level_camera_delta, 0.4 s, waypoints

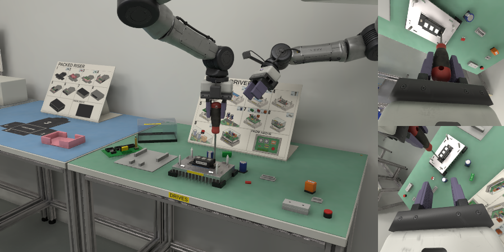R 222 242 1242, -59 69 -41, -36 23 91, 42. L 89 282 1121, 0 100 -1, 98 0 -19, 33. Base. Camera 1349, 0 28 96, 100 -1 0

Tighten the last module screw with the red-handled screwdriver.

R500500500 L501500499500394500487 B500500500
